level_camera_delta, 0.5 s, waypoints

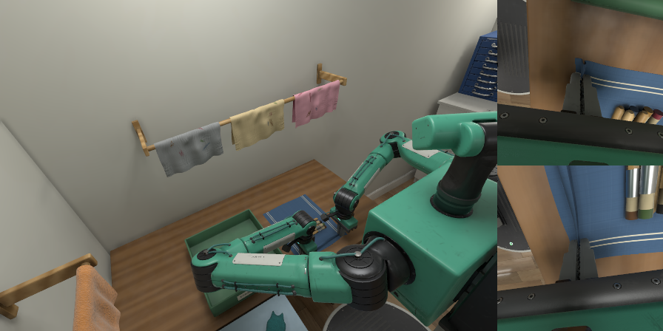R 287 937 692, -1 100 0, -46 0 89, 2. L 106 937 596, 0 100 1, -46 -1 89, 2. Base. Camera 1730, -8 60 80, 99 13 0

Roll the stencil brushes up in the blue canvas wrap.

R498490504498500499501 L498489503498499500501 B500500500
